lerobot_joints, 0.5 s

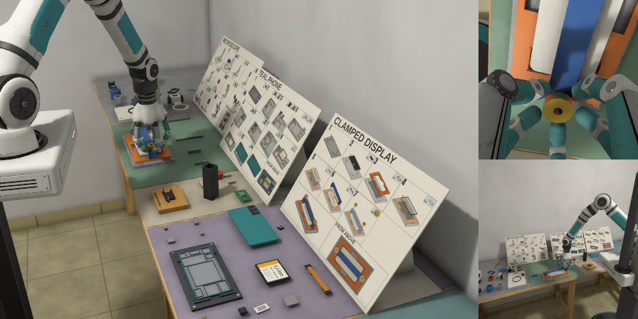R joints -55 39 109 1 32 85, 346 421 63, 0 1 -100, 86 -51 0, 36, tips 0 -26 146, 28 -3 147, 15 22 147, -15 20 146, -24 -9 146. Torso joints 680. Base. Camera 369 -1043 747, 16 88 -46, 98 -18 -1
{"j1.pos": -54.7, "j2.pos": 38.9, "j3.pos": 108.8, "j4.pos": 1.1, "j5.pos": 31.7, "j6.pos": 84.5, "grip.pos": 23, "thumb_x.pos": 0.0, "thumb_y.pos": -26.3, "thumb_z.pos": 146.2, "index_x.pos": 28.2, "index_y.pos": -3.0, "index_z.pos": 146.9, "middle_x.pos": 15.3, "middle_y.pos": 21.9, "middle_z.pos": 146.6, "ring_x.pos": -15.0, "ring_y.pos": 20.2, "ring_z.pos": 146.3, "little_x.pos": -24.1, "little_y.pos": -8.6, "little_z.pos": 146.2, "t1.pos": 680.2, "forward.pos": 0.0, "left.pos": 0.0, "turn_left.pos": 0.0}

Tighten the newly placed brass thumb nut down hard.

{"j1.pos": -54.8, "j2.pos": 39.0, "j3.pos": 108.5, "j4.pos": 1.1, "j5.pos": 32.1, "j6.pos": 25.6, "grip.pos": 23, "thumb_x.pos": 0.0, "thumb_y.pos": -26.6, "thumb_z.pos": 146.3, "index_x.pos": 24.6, "index_y.pos": -9.9, "index_z.pos": 146.2, "middle_x.pos": 15.6, "middle_y.pos": 21.9, "middle_z.pos": 146.2, "ring_x.pos": -15.4, "ring_y.pos": 20.2, "ring_z.pos": 146.4, "little_x.pos": -24.1, "little_y.pos": -9.1, "little_z.pos": 146.3, "t1.pos": 680.2, "forward.pos": -0.1, "left.pos": 0.0, "turn_left.pos": 0.0}
